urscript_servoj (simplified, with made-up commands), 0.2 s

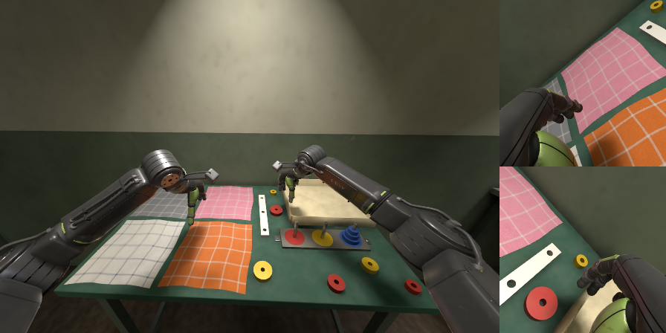R joints 86 22 -70 61 -116 69 -157, 679 -122 917, -1 0 -100, 97 26 -1, 67, tips 15 6 125, 24 88 125, 6 87 125, -10 40 66, -22 39 60. L joints 73 41 -51 107 53 -98 49, 535 190 952, 0 0 -100, -100 0 0, 96, tips 15 12 123, 21 -106 124, 4 -106 125, -13 -107 122, -28 -104 102. Torso joints 310. Base. Camera 115 4 1310, 90 3 -44, 4 -100 0
right: servoj([1.4939, 0.3824, -1.2296, 1.0625, -2.0233, 1.2112, -2.7464])
right: rq_move(78)
right: set_thumb([0.015, 0.006, 0.125])
right: set_index([0.024, 0.088, 0.125])
right: set_middle([0.006, 0.087, 0.125])
right: set_ring([-0.010, 0.040, 0.066])
right: set_little([-0.022, 0.039, 0.060])
left: servoj([1.2684, 0.7136, -0.8870, 1.8641, 0.9185, -1.7079, 0.8596])
left: rq_move(0)
left: set_thumb([0.015, 0.012, 0.123])
left: set_index([0.021, -0.106, 0.124])
left: set_middle([0.004, -0.106, 0.125])
left: set_ring([-0.013, -0.107, 0.122])
left: set_little([-0.028, -0.104, 0.102])
set_torso([0.310])
set_base([0.000, 0.000, 0.0000])

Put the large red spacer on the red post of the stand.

right: servoj([1.4873, 0.2871, -1.2429, 0.9365, -2.0255, 1.1543, -2.8027])
right: set_little([-0.021, 0.039, 0.060])
set_base([0.000, 0.000, 0.0002])
